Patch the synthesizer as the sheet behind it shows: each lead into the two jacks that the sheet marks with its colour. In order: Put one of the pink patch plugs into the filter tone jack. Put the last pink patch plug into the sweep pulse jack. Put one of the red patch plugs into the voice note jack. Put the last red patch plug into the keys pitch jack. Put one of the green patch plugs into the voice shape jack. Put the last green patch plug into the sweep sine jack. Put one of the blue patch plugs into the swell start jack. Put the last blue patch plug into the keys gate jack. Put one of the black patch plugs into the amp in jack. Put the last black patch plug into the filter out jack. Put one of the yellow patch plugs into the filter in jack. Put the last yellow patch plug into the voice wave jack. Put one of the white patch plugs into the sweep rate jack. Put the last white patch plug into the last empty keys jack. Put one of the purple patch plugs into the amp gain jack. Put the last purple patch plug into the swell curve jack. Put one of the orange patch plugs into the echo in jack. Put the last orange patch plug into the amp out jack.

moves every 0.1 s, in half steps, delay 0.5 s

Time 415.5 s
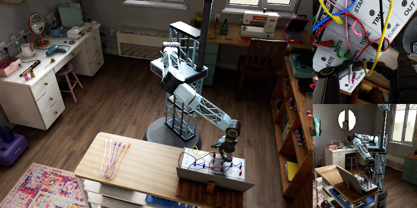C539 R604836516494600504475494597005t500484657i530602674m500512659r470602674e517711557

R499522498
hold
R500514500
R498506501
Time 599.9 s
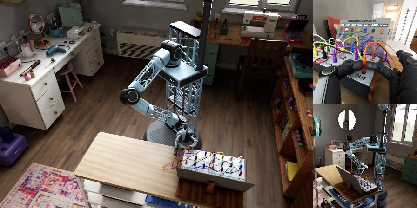C539 R548833531514499401401499486003t500485658i530594676m500511661r470595677e446764590

R499512498
hold
hold
hold
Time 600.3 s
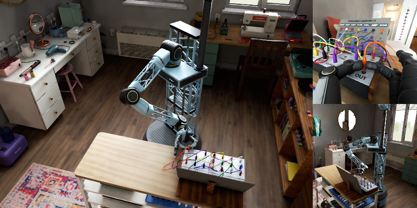C539 R548834532514499401401499486003t500485658i530594676m500511661r470595677e446764590

hold
hold
hold
hold
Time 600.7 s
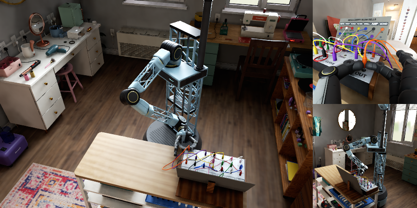C539 R548835532514500401401499486003t500485658i530594676m500511661r470595677e447765591

hold
R499502503494500500500
R499504503490500497500
R498506501498500494500
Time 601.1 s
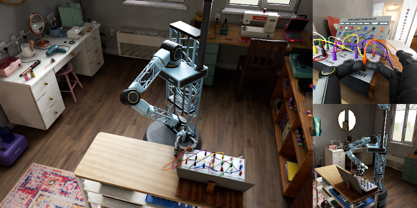C539 R548836531514499401401499486003t500485658i530594676m500511661r470595677e447766590

R497504499510500492500
R499504498515500499500
R500502500512500510500
R503502501501500515500
R501504502490500512500
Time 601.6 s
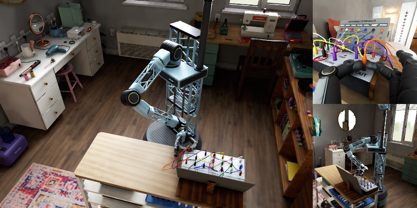C539 R548836531514495401401500486003t500485658i530594676m500511661r470595677e448768591

R499506504487500500500
R497506503493500492500
R496504501502500493500
R497504499508500499500
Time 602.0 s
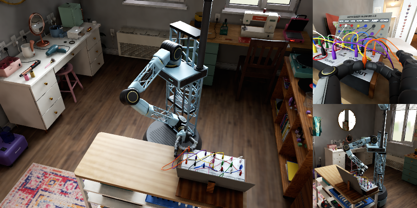C539 R548837531514504401401499486003t500485658i530594676m500511661r470595677e446765591

hold
R498504501500500500500
hold
R498502501
